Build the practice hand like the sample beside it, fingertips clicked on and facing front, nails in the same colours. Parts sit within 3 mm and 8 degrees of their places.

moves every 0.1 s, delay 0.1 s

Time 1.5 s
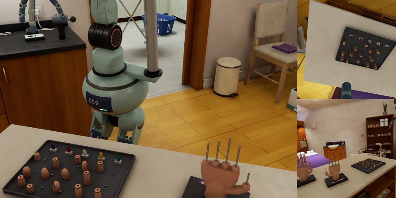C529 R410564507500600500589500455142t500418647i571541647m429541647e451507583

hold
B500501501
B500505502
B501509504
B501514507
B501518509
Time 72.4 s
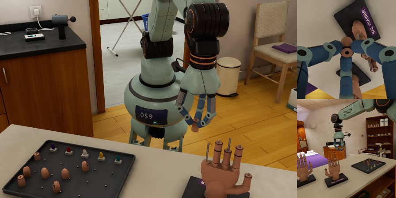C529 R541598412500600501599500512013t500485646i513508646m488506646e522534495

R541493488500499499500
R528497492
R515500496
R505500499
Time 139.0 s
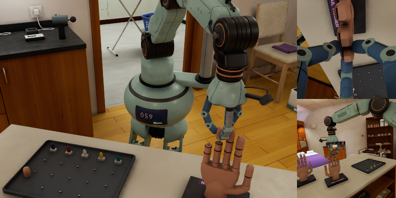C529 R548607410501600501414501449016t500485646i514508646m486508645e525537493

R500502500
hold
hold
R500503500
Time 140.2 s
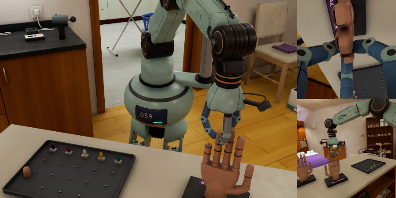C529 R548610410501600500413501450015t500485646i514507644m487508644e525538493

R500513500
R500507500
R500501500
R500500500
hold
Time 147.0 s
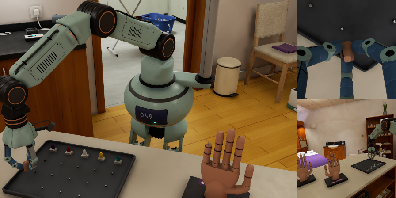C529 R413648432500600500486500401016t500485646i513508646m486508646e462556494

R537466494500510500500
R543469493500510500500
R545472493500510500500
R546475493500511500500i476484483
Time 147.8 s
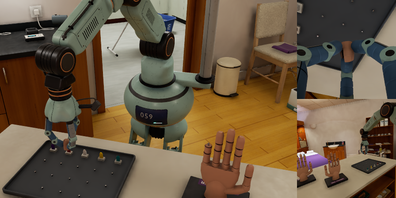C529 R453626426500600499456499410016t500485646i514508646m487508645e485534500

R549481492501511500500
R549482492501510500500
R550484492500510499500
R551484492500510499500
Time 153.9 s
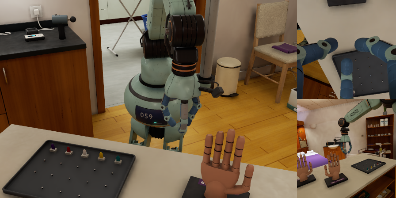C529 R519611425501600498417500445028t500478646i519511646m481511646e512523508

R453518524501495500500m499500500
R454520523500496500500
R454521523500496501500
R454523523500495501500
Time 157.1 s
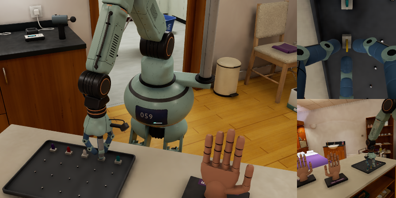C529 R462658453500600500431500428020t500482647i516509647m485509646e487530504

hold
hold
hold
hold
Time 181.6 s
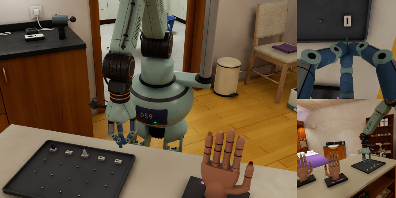C529 R483636446500600500571500570000t500493647i507506647m495503646e500521513

R524456487500502499500
R528459485500502499500
R531461483500502500500
R534464481501502500500
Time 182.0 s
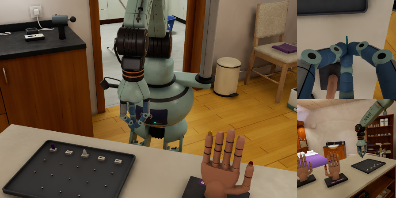C529 R495618440500600500573500568000t500493647i507505648m495503647e505518518

R536467480501502499500
R538470480500502499500
R539473480500502500500
R541475478500502500500t500505497i494493496m502499499
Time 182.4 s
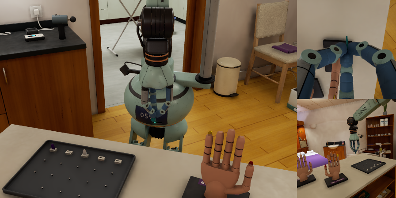C529 R511604432500600501575500566000t500493647i507505648m495503647e509519515

R542477477500502499500
R543480477500502499500
R544482477499502499500
R544485477499502499500
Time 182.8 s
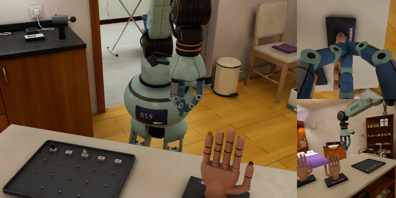C529 R530595422500600501577500563000t500493647i507505647m495503647e516524507

R545487477500502500500
R546491476500502500500
R547495475500502499500
R543502477500502499500
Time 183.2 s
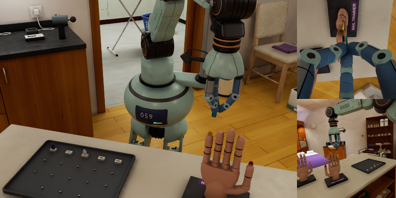C529 R552590411500600501580499561000t500493647i507505647m495503647e526536495

R537508481500502499500
R524512487
R511512494
R503507498
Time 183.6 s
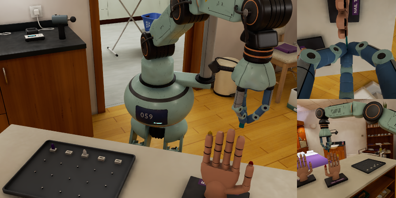C529 R561595407500600501580499559000t500493647i507505647m495503647e533547487

hold
hold
R501505502496501500500
R502509504492501499500
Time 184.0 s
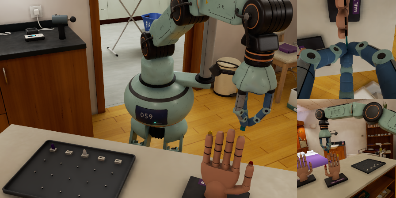C529 R562596406501600499581500559000t500493647i507505647m495503647e533545489

R502509505493501499500
R500509503496500500500
R499508498498500501500
R499506497
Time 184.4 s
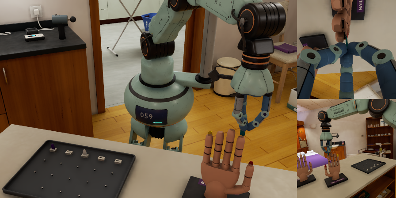C529 R562600407501600491581504558000t500493647i507505647m495503647e531538494

R499504498
R499503498
R499503498502500499500
R499504498504500498500
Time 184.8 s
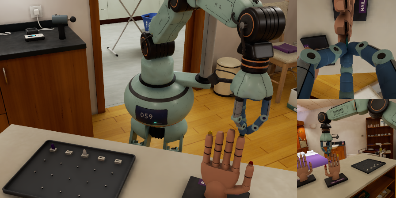C529 R562602406501600492581503558000t500493647i507505647m495503647e531539493

R499505498506500498500
R499504498507500497500
R500503499
hold
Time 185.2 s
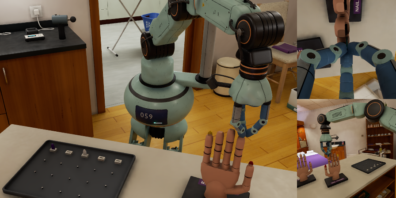C529 R561603406505600500581496558000t500493647i507505647m495503647e531545488

hold
R500500500t500503498i497497498m501500499
Rt500501500i499500500m500501500
Rt500498500i502501500m498501500
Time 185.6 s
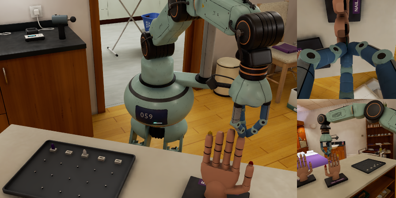C529 R561603406505600500581496558000t500492647i508505648m494504647e531545488

R500498500t500496500i504502500m496502500
R500492500t500489500i509504499m491505500
R498486500500501500500t500490499
R490485504501504500500t500494499i505502499
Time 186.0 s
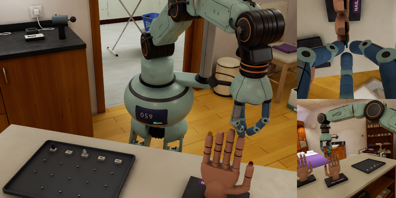C529 R561600406505600500581496558016t500484647i514509647m488507646e531545488

R480487509501509500500t500498500
R468492515501519500500
R458499519501527501500m499500500
R454505521501531501500
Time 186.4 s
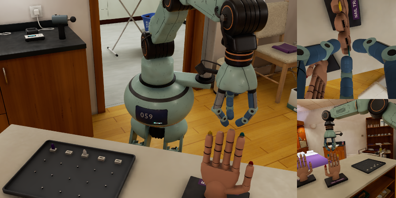C529 R548597412504600500594496535020t500482647i516509646m485509647e524535495

R454508521501532501500
R455511521502532501500
R455512520502531501500
R455514520501532501500
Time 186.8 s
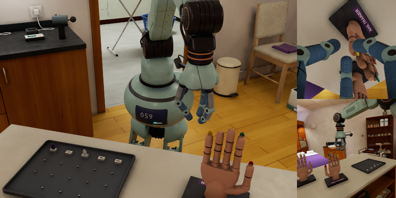C529 R526602422504600500598496482021t500482647i516509646m484509647e515525505

R455515520501532501500
R456515521501532501500
R456516520501532501500
R457517520501532501500
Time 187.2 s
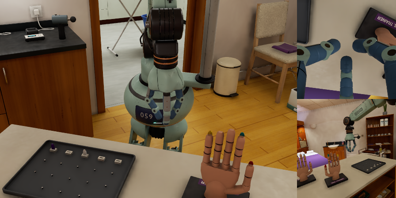C529 R509608429503600499582497442021t500482647i516509646m484509647e508521512

R457518519502531500500
R457518519501531500500
R457520520501532501500
R458520520501532501500
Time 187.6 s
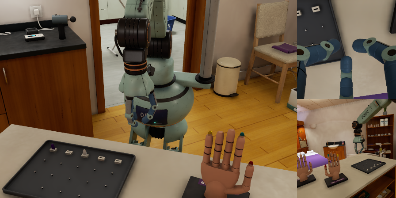C529 R490616438503600500546498411021t500482647i516509646m484509647e502519516

R458521519501532501500
R458522519501532501500
R459523519501532501500
R460525518500532501500
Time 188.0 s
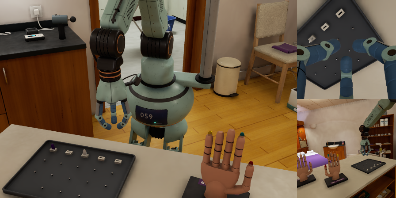C529 R472626446502600500499500400021t500482647i516509646m484509647e496520516

R461527518500531501500
R462528518501532501500
R464530517501532501500
R468533514500530501500
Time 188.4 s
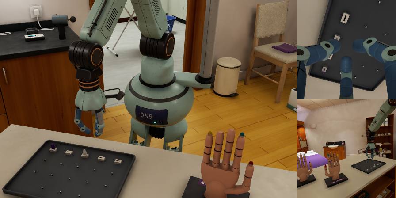C529 R455638453501600500453500412021t500482647i516509646m484509647e489523513

R474533512500526501500
R484527508500517501500
R493518503500508501500
R498509501
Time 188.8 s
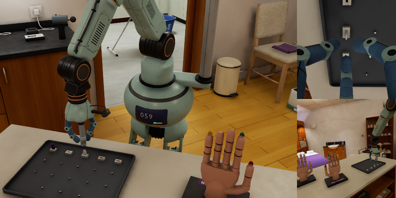C529 R448650456501600500431500428021t500482647i516509646m484509647e482528509

hold
R501500500500500500500
hold
R500501500
R500505500
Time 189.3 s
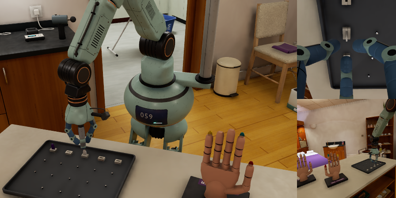C529 R448651457500600500430500428021t500482647i516509646m484509647e482528509

R500510500
R500513499
R500513500
R500511500
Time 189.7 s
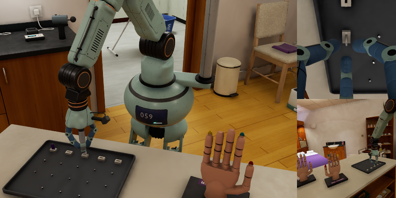C529 R448657457500600500430500428021t500482647i516509646m484509647e481531506

R500508500
R500505500
hold
hold
